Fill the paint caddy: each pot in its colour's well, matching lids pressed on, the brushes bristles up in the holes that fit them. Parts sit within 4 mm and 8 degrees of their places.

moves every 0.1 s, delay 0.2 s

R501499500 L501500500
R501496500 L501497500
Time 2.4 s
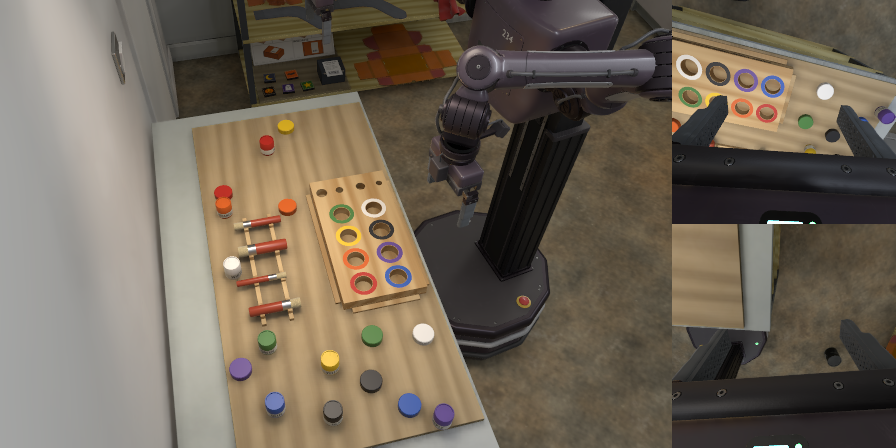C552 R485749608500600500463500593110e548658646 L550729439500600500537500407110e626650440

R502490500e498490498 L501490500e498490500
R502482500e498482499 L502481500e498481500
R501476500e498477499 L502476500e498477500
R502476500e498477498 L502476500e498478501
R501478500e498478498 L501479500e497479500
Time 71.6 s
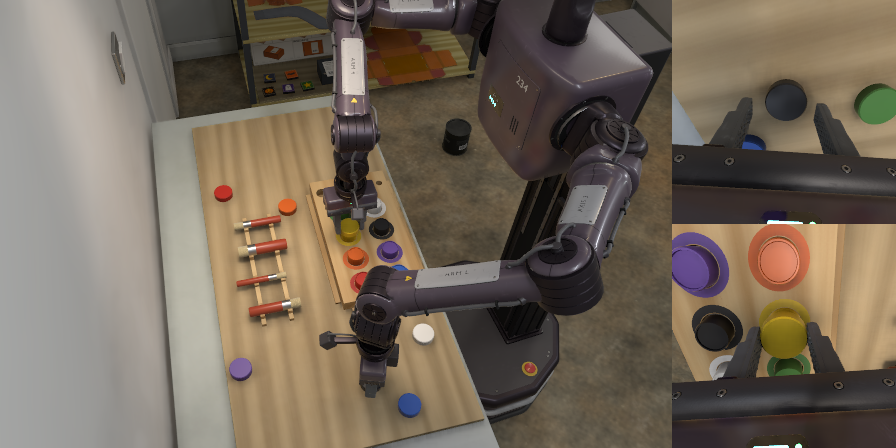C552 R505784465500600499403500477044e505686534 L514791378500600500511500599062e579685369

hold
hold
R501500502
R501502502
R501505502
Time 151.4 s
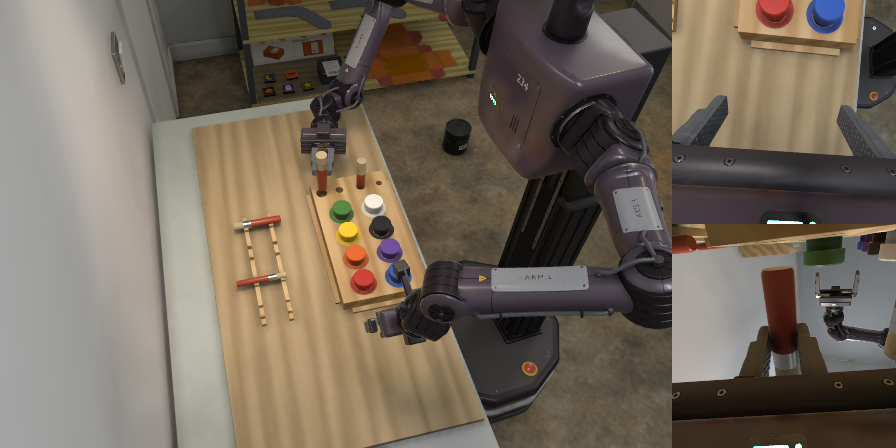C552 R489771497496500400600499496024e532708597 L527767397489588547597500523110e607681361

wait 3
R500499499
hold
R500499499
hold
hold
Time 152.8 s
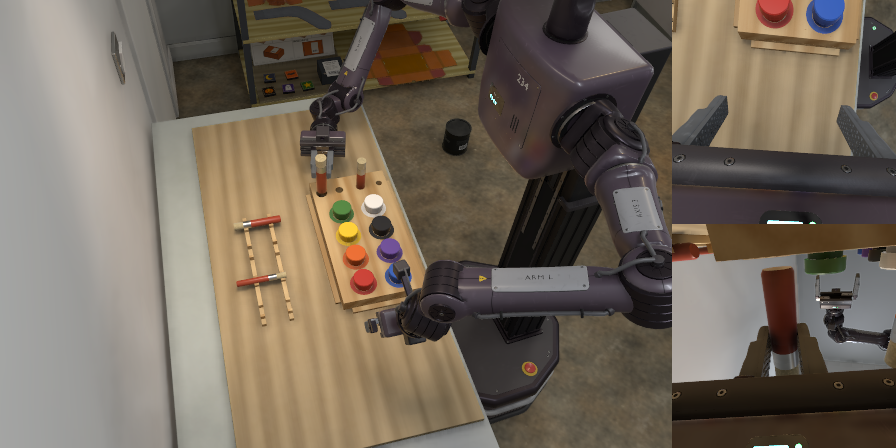C552 R488774497497500400600499497024e531710595 L527767397489588547597500523110e607680361

R501514500
R501512500
R501507501500500500510
R501502501500500500509
hold
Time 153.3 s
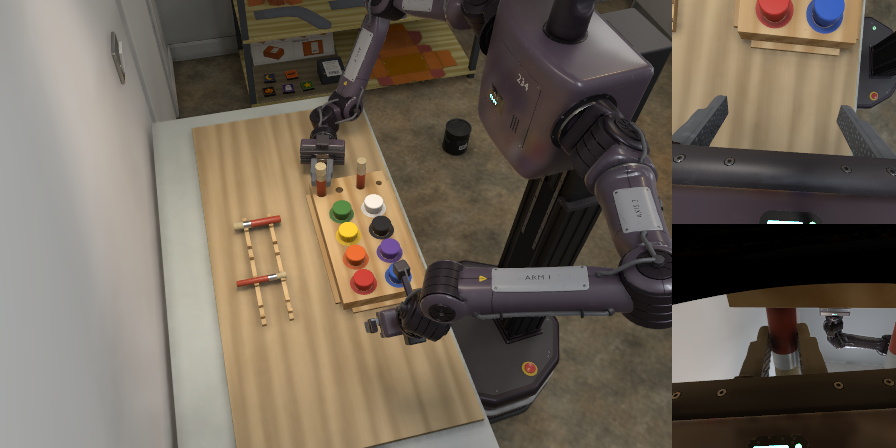C552 R488780497497500400600500497024e530715592 L527767397489588547597500523110e607680361

hold
R501499501
R501494507
R502488515
R501481519
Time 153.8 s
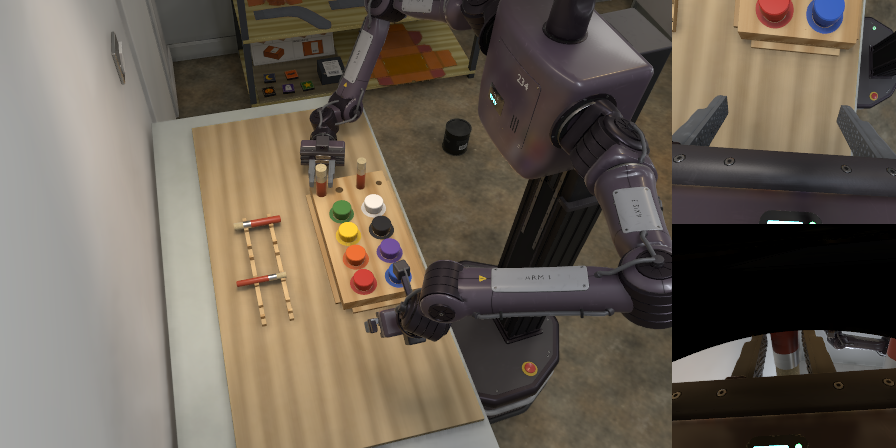C552 R488781497497500400600500497033e530716592 L527767397489588547597500523110e607680361

R500476519500501500500
R498471515502503500500
R495468508503507500491
R491471497504510499500
R488477488506513499500
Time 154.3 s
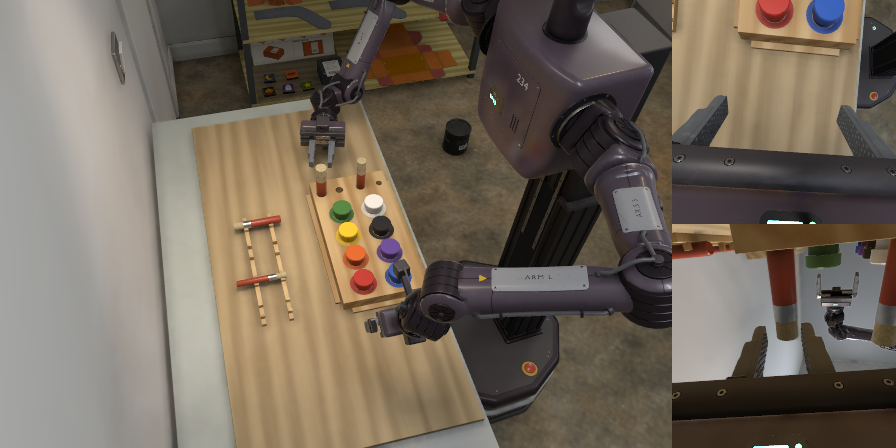C552 R487771506494502400600500494033e536706600 L527767397489588547597500523110e607681361

R485482480507515499500
R483488474507517498500
R483493471508518497500e489497493
R483496469508518497500
R483499468507518497500
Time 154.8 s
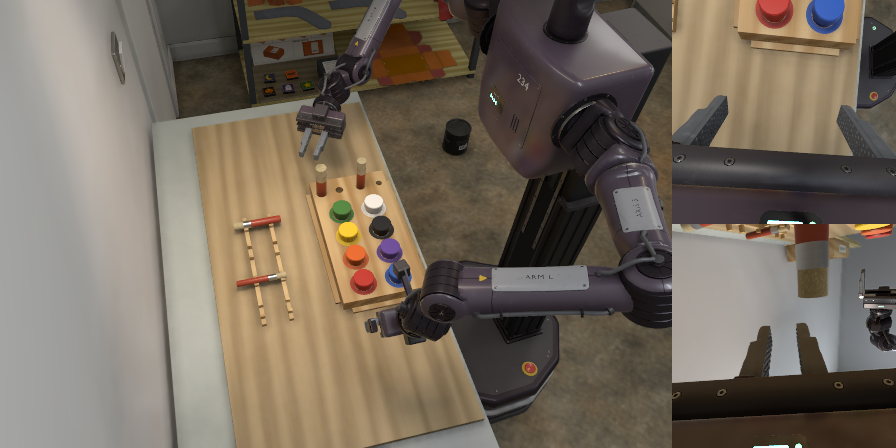C552 R481760500472511405596500472024e541698606 L527767397489588547597500523110e607680361

R483501467507517496500
R483503466507517496500
R484505466506518495500
R484508465506519495500
R484508465506518495500
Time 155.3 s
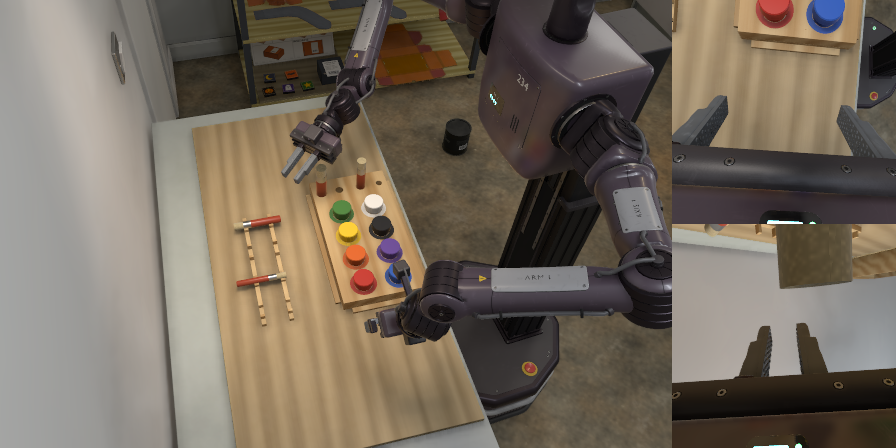C552 R470759480443528423580500440024e529700596 L527767397489588547597500523110e607681361

R485511464506518494500
R485513465505518493500
R485514464504518493500
R485516464504518493500
R486521464504518493500
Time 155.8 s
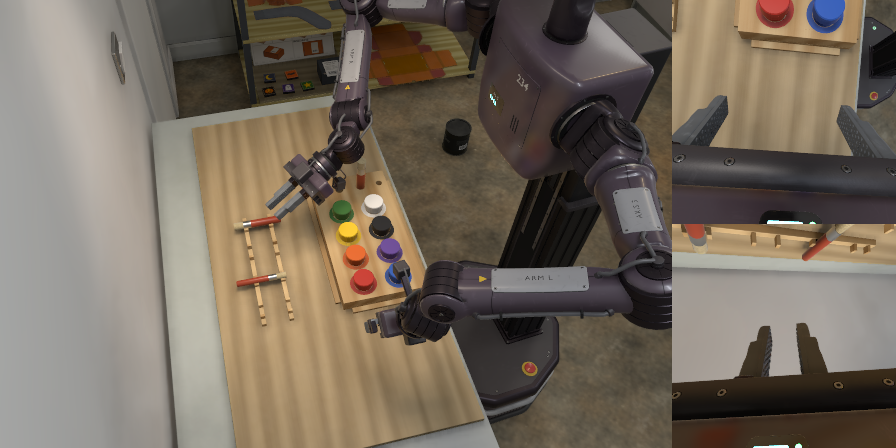C552 R461765460425542449556500417024e513708571 L527767396489588547597500523110e607681361

R488526465503517493500
R491530471502514494500
R493531479501510496500
R496526490500505498500
R499518499
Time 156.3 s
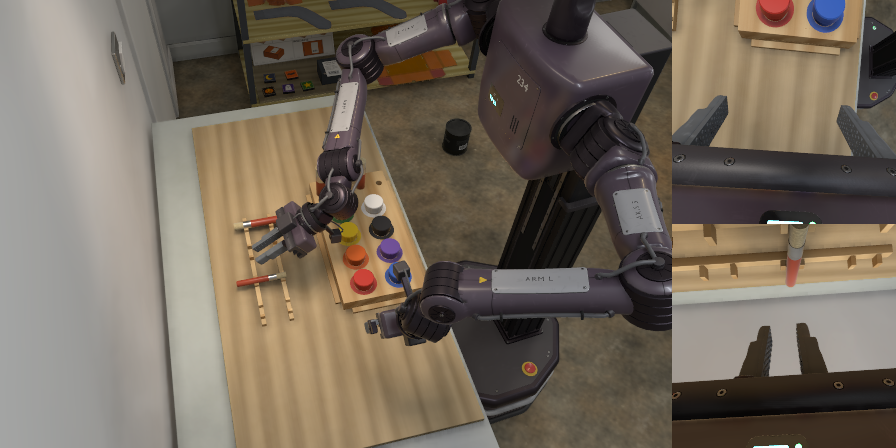C552 R454776441419553475529500404024e513723539 L527767396489588547597500523110e607681361

R500509503500500500500
hold
hold
hold
R501506501
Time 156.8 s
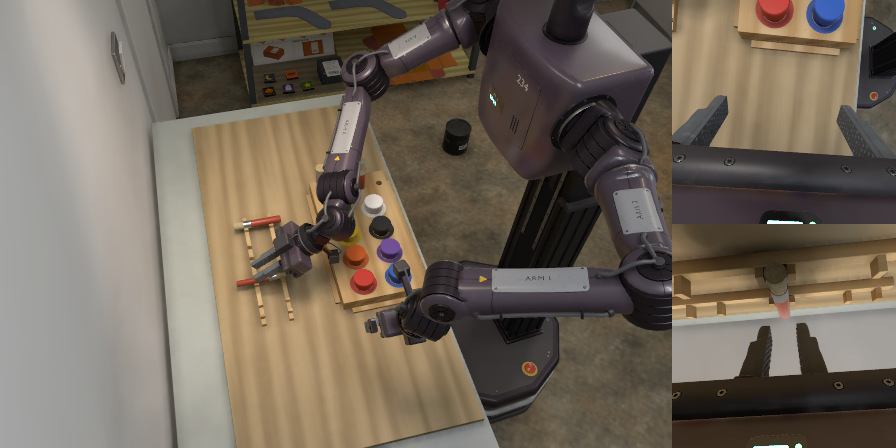C552 R452786437419556482522500402024e515726531 L527767397489588547597500523110e607681361

R501514501
R501517501
R501515500
R500511501
R499510502500500499475
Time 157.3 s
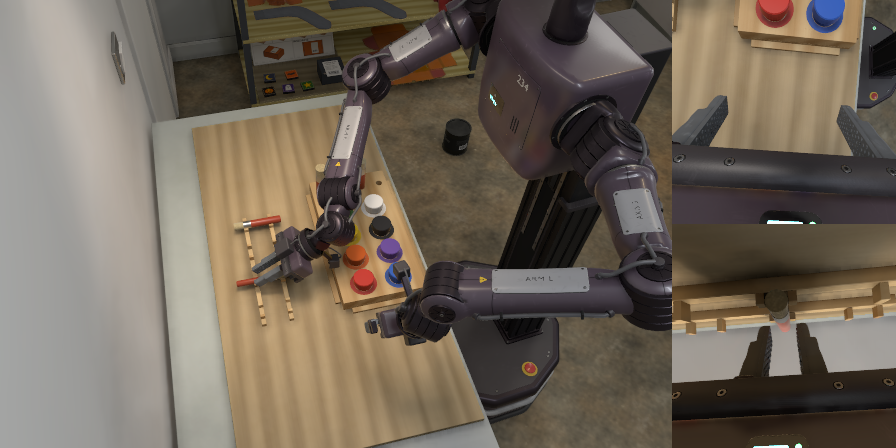C552 R453791437419556482522500402024e516727529 L527767396489588547597500523110e607681361

R498510502
hold
hold
hold
hold
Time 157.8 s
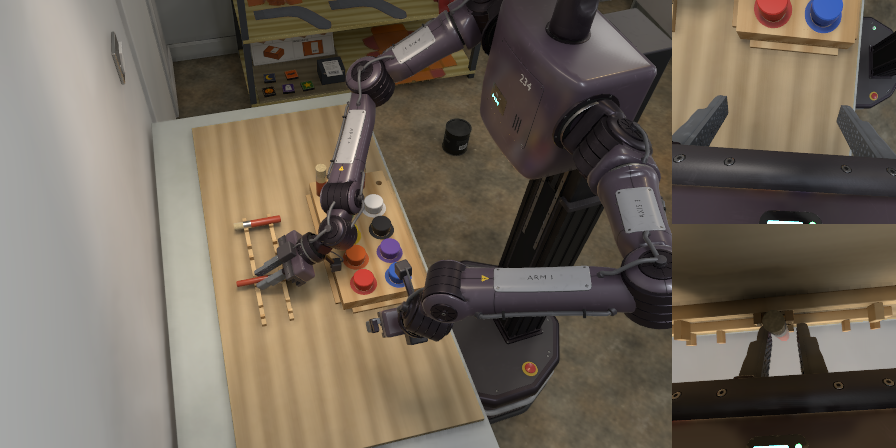C552 R454793437419556482522500402024e516728528 L527767397489588547597500523110e606680361

hold
R496506500e498493493
Re494484488
Re494480485
Re495480483
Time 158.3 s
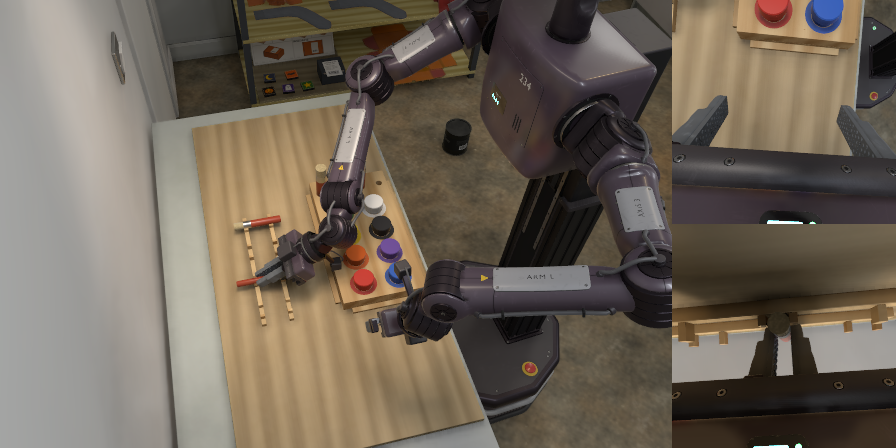C552 R454794437419556481522500402013e516726528 L527767397489588547597500523110e606680361

Re496478481
Re498479480
R497506500e501481477
Re503481476
Re505482475
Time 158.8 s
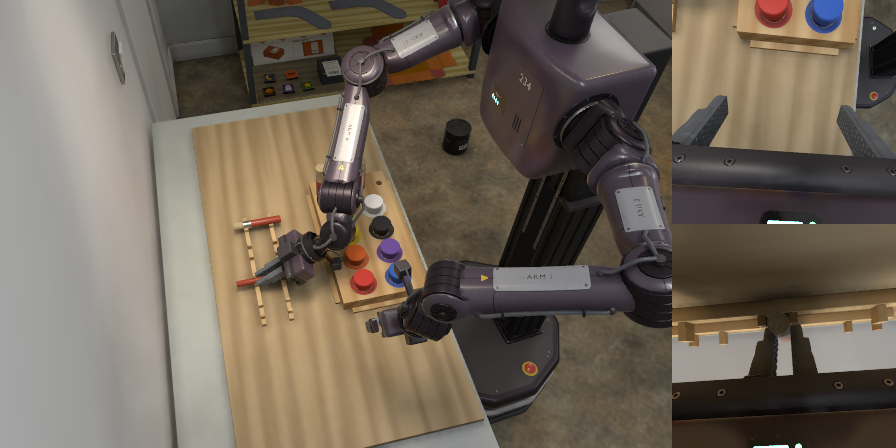C552 R454794437419556482522500402013e512714520 L527767397489588547597500523110e606680361

Re507483474
R496502500e507483477
R496494501e503485488
R499486504501501497500
R505480510501504495500
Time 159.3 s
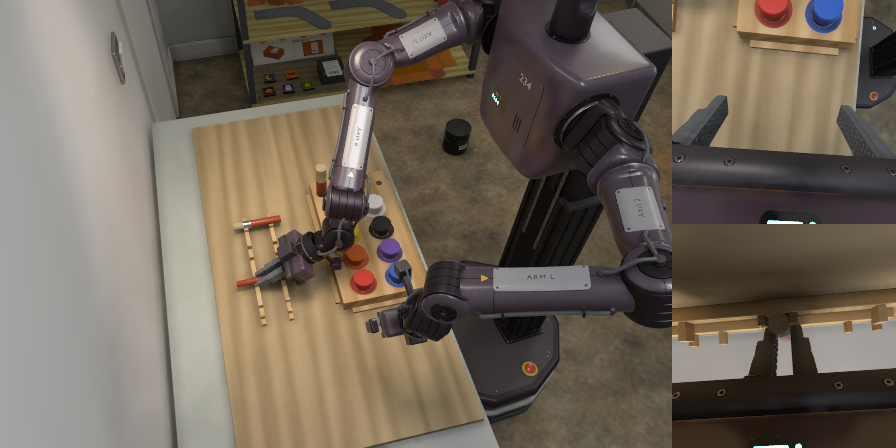C552 R454794437419556481522500403013e514703508 L527767397489588547597500523110e606680361

R517477519501507491500
R526473527502510487500
R530471533502512483500
R532471536502513480500e492482521
R534471537501514478500e494477520
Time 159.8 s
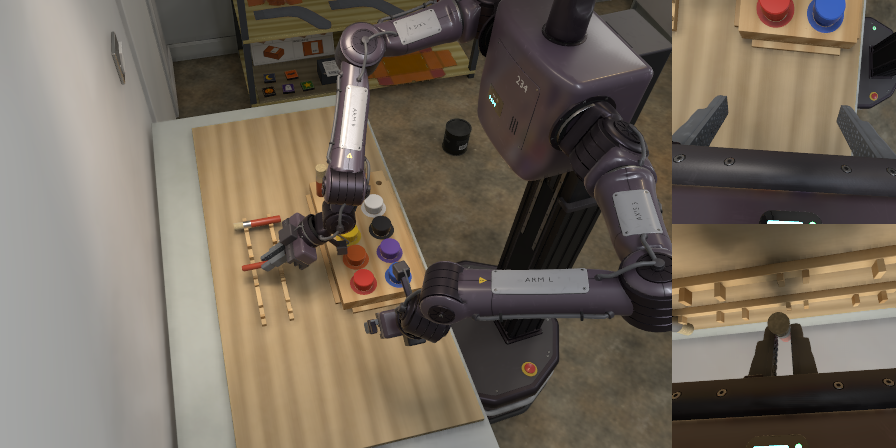C552 R459784444426567490513500401013e510694515 L527767396489588547597500523110e607681361

R536472537500515477500e497468519
R537473538499515477500e499464521
R538473539498515477500e501463527
R540475539496516477500e504463533
R540477538494516477500e506467539
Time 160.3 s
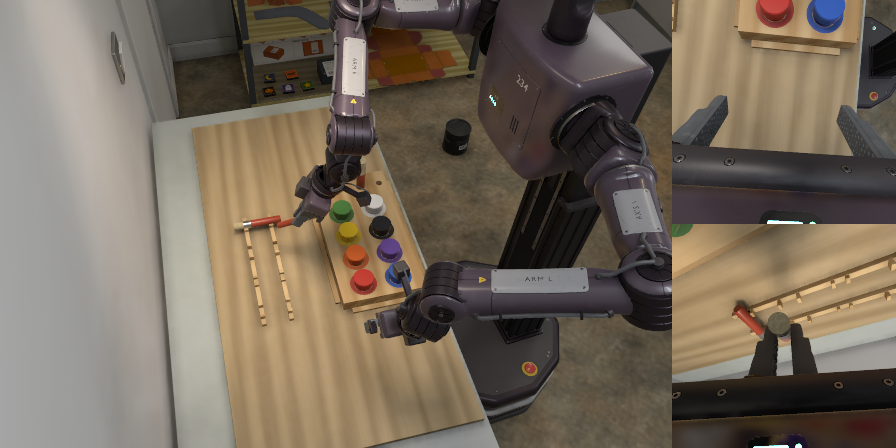C552 R477768463458590505487499401013e507679528 L527767396489588547597500523110e607680361

R541478538493516476500e509473546
R542480538491516476500e510485554
R542483537490516477500e511500562
R542486537488516477500
R541494537487516478500
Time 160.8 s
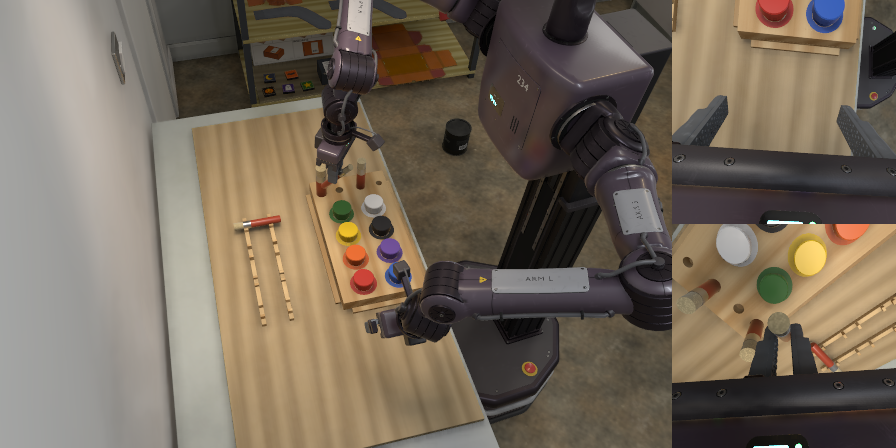C552 R498756483500600500458499409013e511663553 L527767396489588547597500523110e607681361

R541503536485516479500
R537515532486514481500
R529528526488512485500
R520537517491509490500
R512541509495505495500
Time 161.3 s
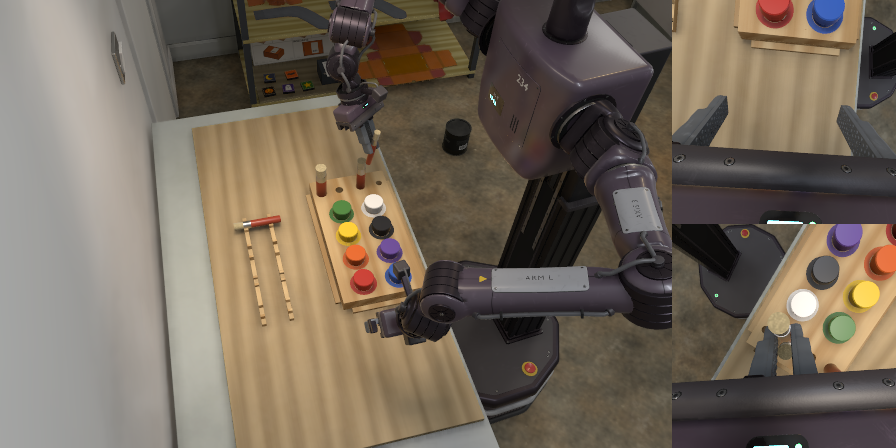C552 R519756502533590470434500425013e524677591 L527767397489588547597500523110e607681361

R505536504498502498500
R502525502
R501514501
hold
hold
